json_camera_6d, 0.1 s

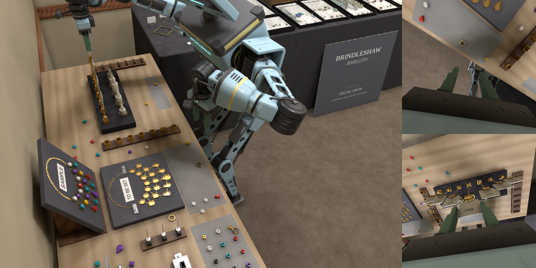R -469 -371 1440, 0 73 68, -36 -64 68, 49. L 2 -47 1296, -1 73 69, -66 -52 54, 48. Base. Camera 1033, 2 -73 -68
{"right": {"position": [-0.469, -0.371, 1.440], "rotation": [-0.935, 0.240, -0.263, -0.356, -0.638, 0.683], "gripper": 0.049}, "left": {"position": [0.002, -0.047, 1.296], "rotation": [-0.755, 0.445, -0.482, -0.656, -0.524, 0.543], "gripper": 0.048}, "base": [0.000, 0.000, 0.000]}

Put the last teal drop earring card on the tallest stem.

{"right": {"position": [-0.469, -0.369, 1.442], "rotation": [-0.934, 0.246, -0.258, -0.356, -0.636, 0.685], "gripper": 0.039}, "left": {"position": [0.002, -0.047, 1.296], "rotation": [-0.755, 0.445, -0.482, -0.656, -0.524, 0.543], "gripper": 0.048}, "base": [0.000, 0.000, 0.000]}
